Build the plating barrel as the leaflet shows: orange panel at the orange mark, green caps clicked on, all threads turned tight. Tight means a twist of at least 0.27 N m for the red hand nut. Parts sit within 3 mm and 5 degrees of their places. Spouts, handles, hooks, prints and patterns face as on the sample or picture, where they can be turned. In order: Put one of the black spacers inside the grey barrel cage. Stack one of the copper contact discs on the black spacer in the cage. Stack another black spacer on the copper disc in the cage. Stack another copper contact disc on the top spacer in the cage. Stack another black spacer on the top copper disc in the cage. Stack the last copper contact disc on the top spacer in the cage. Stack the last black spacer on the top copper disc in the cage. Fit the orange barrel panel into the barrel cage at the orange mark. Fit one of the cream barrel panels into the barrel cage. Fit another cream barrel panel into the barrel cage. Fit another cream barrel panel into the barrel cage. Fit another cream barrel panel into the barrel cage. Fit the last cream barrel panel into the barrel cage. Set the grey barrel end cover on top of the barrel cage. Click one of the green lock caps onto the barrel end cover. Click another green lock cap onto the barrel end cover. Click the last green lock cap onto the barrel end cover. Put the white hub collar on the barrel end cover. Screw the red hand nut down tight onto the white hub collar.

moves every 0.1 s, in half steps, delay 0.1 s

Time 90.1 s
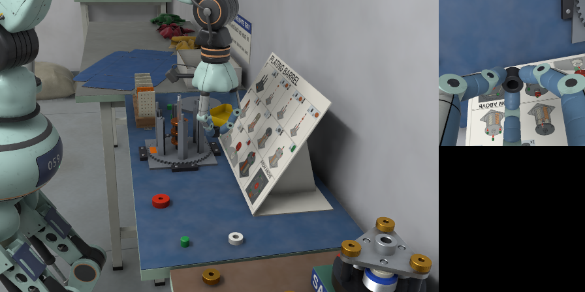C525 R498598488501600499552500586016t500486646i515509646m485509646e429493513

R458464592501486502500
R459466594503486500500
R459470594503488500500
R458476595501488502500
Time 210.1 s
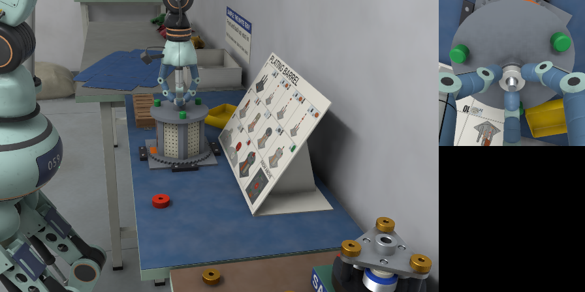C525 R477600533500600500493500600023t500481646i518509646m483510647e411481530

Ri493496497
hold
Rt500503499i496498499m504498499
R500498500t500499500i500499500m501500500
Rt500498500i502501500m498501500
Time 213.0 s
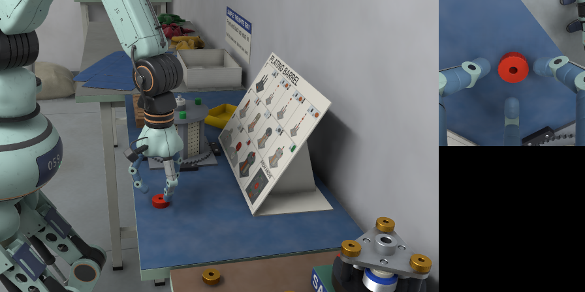C525 R471628469500600500453500588052t500466647i529517646m471517647e429497501

hold
hold
R498512501
R498524501
R498528501
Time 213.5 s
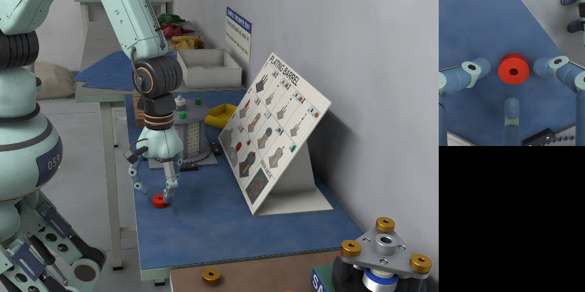C525 R471630470500600500453500588052t500466647i529517646m471517647e429497501

R498524501
R498514501
R500504500
hold
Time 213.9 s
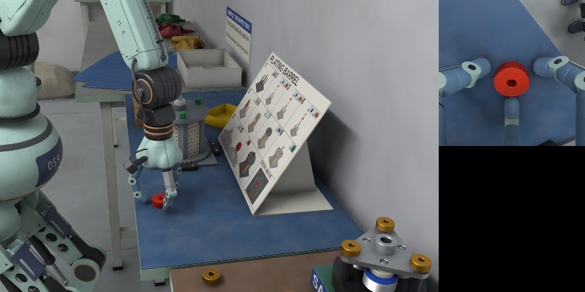C525 R471634470500600500453500588052t500466647i529517646m471517647e432500500

hold
Rt500505500i496498500m505497500
hold
Rt500505500i496498500m505497500
Rt500505500i496498500m505497500
Rt500505500i496498500m505497500
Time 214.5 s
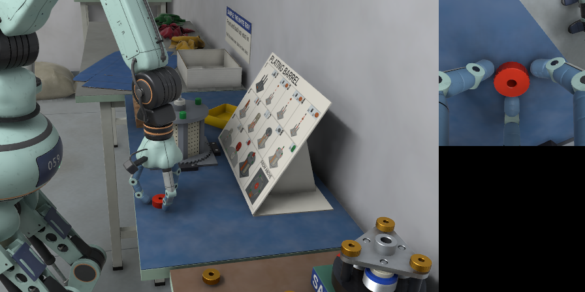C525 R471634470500600500453500588042t500471647i526515646m475514647e432500500

Rt500505500i496498500m505497500
Rt500505500i496497500m505497500
Rt500500499i496497500m501499499
Rt500503499i497498499m505497498
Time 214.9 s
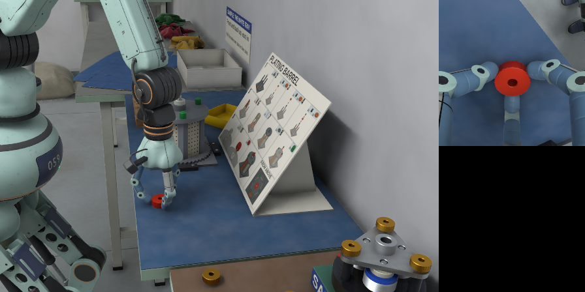C525 R471634470500600500453500588034t500476647i522513647m479512648e432500500

Rt500508497i491495496m511493495
Rt500512496i489494495m514492494
Rt500511496i489494495
R500494500
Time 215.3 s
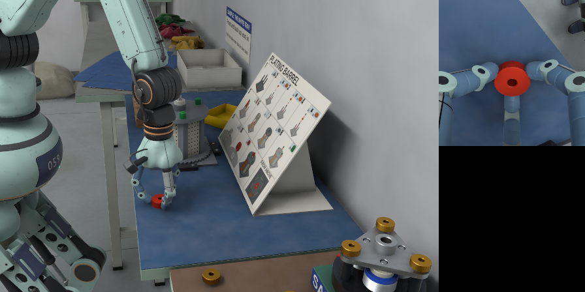C525 R471634470500600500453500588032t500476647i521512646m480512647e432500500

R500482500i489494495m512492494
R500462503500494500500
R500440507500486500500
R501422519500480500500
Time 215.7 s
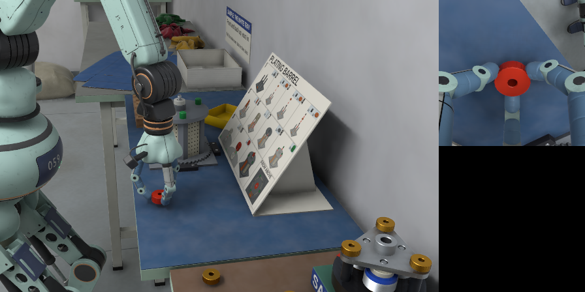C525 R471630470500600500452500588031t500476647i521512646m480512647e430497501

R503412535498476501500
R505414548500472503500i488494495
R506420560501472502500t500512495i486493494m514491493
R508428569502472499500t500513495i485492493m516490492
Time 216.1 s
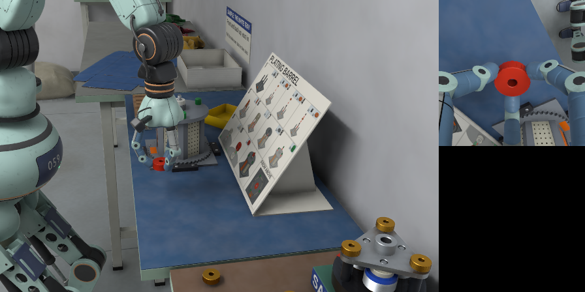C525 R472612477500600499437500578031t500476647i521512646m480512647e420488510

R508436576500472500500t500514494i484491492m517489491
R508444583501472502500
R510450589501472502500
R511456591503472500500
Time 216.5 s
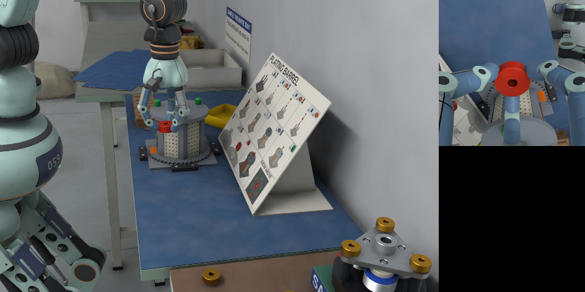C525 R473598493500600499422501563031t500477646i521512646m480512647e410481520

R511464593503472500500
R510470596502472499500
R510478599500472500500
R509488595501474502500
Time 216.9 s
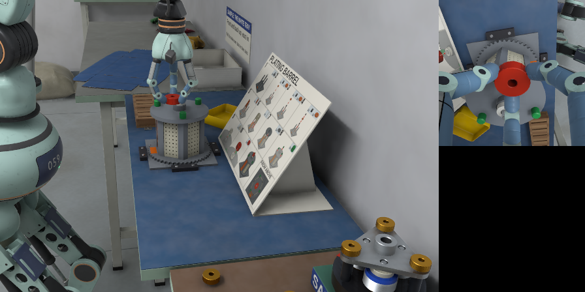C525 R475590513500600499410500544031t500477646i521512646m480512647e404478526

R509502585503476500500
R508512566503480500500
R504518536503488500500
R503516515502494499500t500511496i487493494m514490493
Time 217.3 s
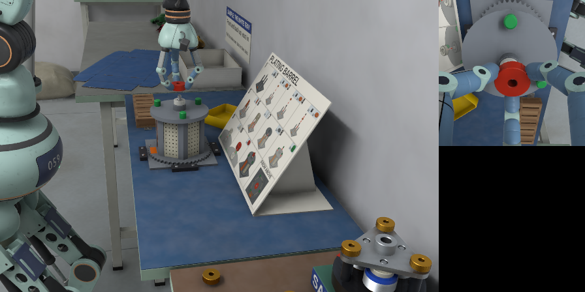C525 R477589532500600499404500527031t500477646i521512646m480512647e405478530

Rt500509496i489494495m512492494
hold
hold
R500502500
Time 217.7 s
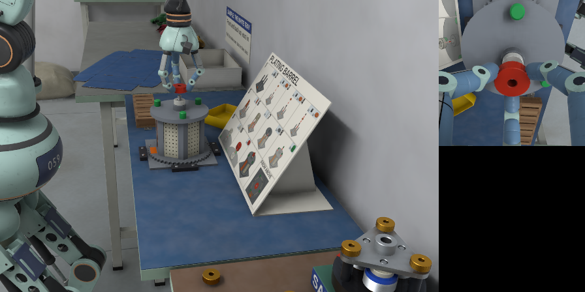C525 R477591533500600500403500525031t500476646i521512646m480511647e406479530

R499506498503500500500
R497508500
R499510498
R500510500
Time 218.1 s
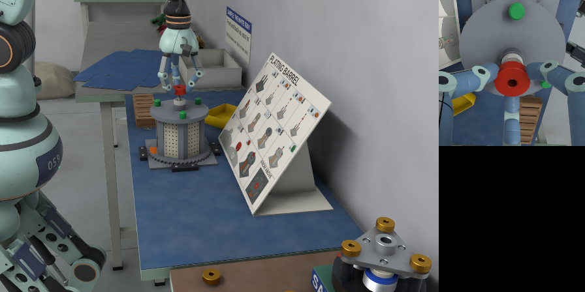C525 R477592533500600501403500525031t500476646i521512646m480511647e406479530

R500510500
R500510500
R500510500
R500510500
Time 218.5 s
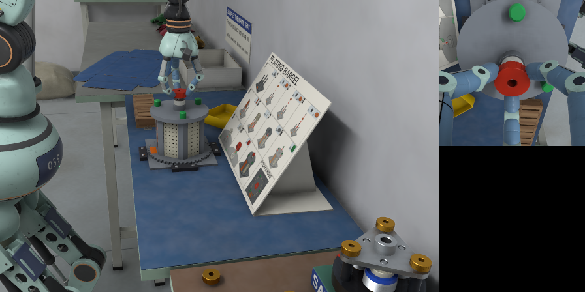C525 R477595533500600501403500525031t500476646i521512646m480511647e408479530

R500508500
R500500500t500511496i489493495
Rt500512496i487492494m514491493
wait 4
R498500501500502500500t500511496i488493495m513491494
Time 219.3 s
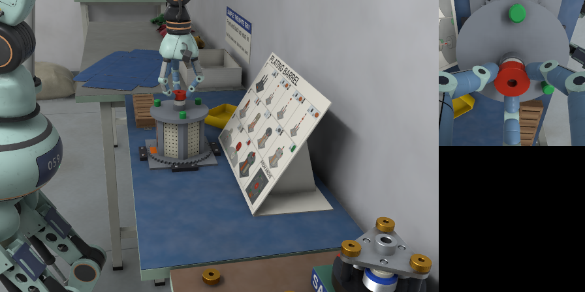C525 R477595533500600501403500525031t500476647i521512646m480511647e408480530

R498500501500516500500t500513494i485491493m516490492
R500500500501532502500t500515494i484491492m517490491
R500500500501550502500t500517493i481490491m519488490
R498500501500568500500t500515494i483491492m517489491
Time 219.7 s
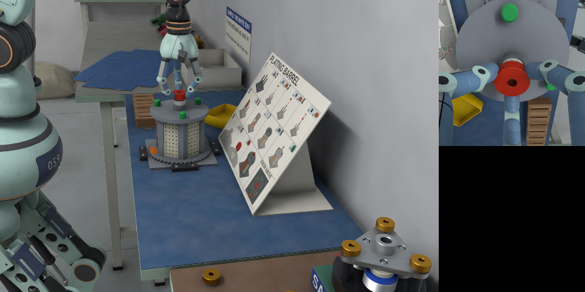C525 R477595533500600501409499541031t500477646i521511646m481511647e408480530

R498500501500588500500
R498500501501602502500t500516493i482491491m518488490
R498502501501608502500t500518492i480490490m520487489
R498502501501610502500t500520491i478488488m522486487
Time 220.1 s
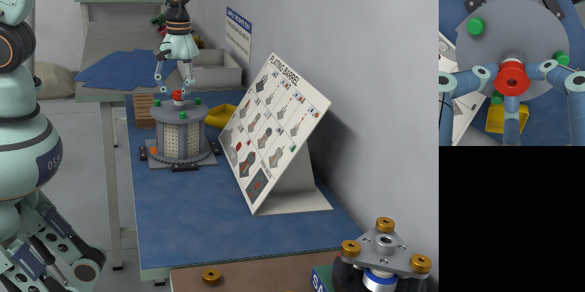C525 R477595533500600501455499589031t500476647i521511646m480511647e408479530

R498500501501610502500t500520490i477488487m524485486
R498500501501610502500
R498500501501610502500
R498500501501608502500
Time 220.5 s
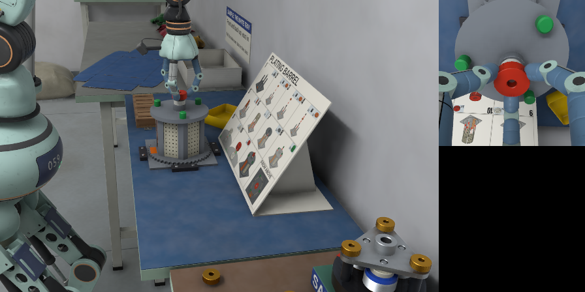C525 R477596533500600501536499593030t500477646i520512646m480511647e408479530

R498500501501608502500
R498500501501610502500
R500500503503610500500
R500500503503608500500t500519491i478486487
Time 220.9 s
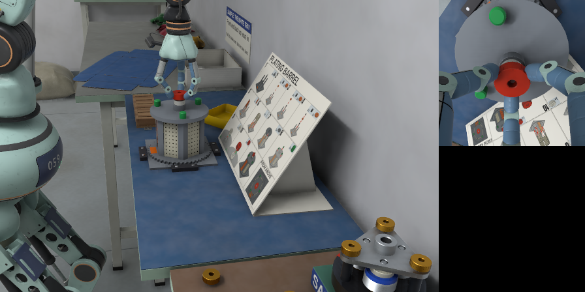C525 R477596533500600501593500537030t500477646i520512646m480511647e408480530

R500500503501608502500
R500500503501608502500
R500500503501610502500
R500500503501610502500
